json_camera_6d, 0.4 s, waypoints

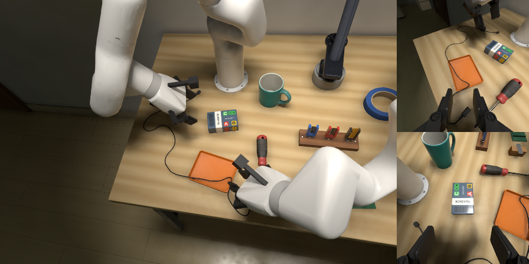R -22 -75 875, 69 33 64, 3 87 -49, 89. L 111 128 720, -44 -7 90, 67 -69 27, 36. Camera 1615, -15 -48 -86
{"right": {"position": [-0.022, -0.075, 0.875], "rotation": [0.722, -0.360, -0.591, 0.033, 0.871, -0.491], "gripper": 0.089}, "left": {"position": [0.111, 0.128, 0.720], "rotation": [-0.595, -0.725, -0.347, 0.675, -0.685, 0.275], "gripper": 0.036}}

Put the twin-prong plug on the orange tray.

{"right": {"position": [-0.022, -0.075, 0.875], "rotation": [0.722, -0.360, -0.591, 0.033, 0.871, -0.491], "gripper": 0.089}, "left": {"position": [0.119, 0.146, 0.732], "rotation": [-0.414, -0.906, -0.083, 0.892, -0.422, 0.162], "gripper": 0.029}}
